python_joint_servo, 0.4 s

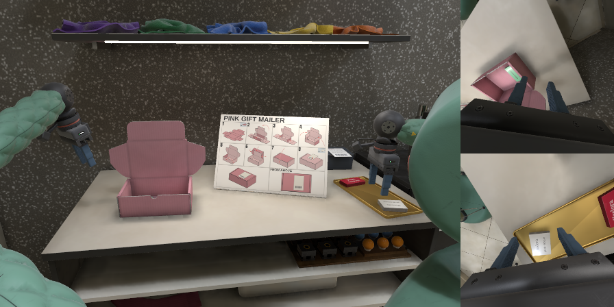R joints 110 83 -96 119 -81 100 -28, 590 -511 82, 0 1 -100, 90 -43 0, 79. L joints 104 42 -89 67 106 -91 -38, 969 346 182, 9 -25 -96, 91 42 -2, 40. Torso joints 462. Base. Camera -30 325 505, 86 -41 -32, -43 -90 0
right.servo_j([1.915, 1.453, -1.684, 2.083, -1.422, 1.738, -0.487])
right.gripper.move(0.079)
left.servo_j([1.807, 0.732, -1.552, 1.164, 1.850, -1.597, -0.662])
left.gripper.move(0.040)
torso.move(0.462)
base.move(0.000, 0.000, 0.000)

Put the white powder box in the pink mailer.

right.servo_j([1.880, 1.554, -1.681, 2.085, -1.467, 1.729, -0.464])
left.servo_j([1.805, 0.730, -1.553, 1.160, 1.850, -1.596, -0.665])
